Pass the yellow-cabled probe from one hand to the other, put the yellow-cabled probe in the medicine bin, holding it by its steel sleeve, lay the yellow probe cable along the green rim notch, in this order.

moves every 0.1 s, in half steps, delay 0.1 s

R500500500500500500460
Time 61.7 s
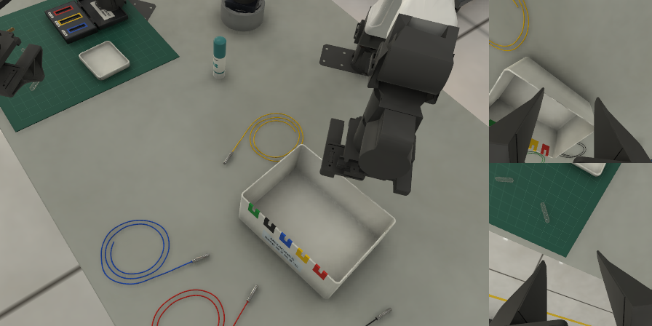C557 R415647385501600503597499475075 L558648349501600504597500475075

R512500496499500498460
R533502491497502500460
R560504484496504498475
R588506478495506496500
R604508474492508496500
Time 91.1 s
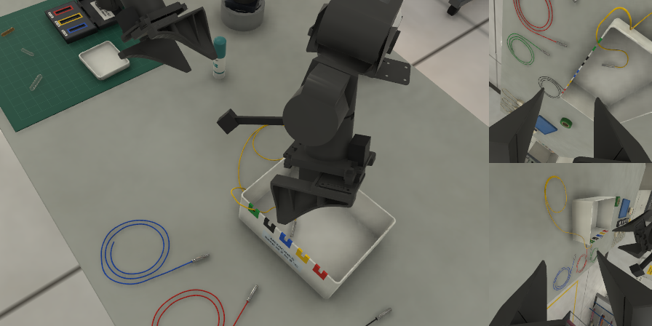C557 R493632382550563440555424466075 L528639319508591459547532582075

done
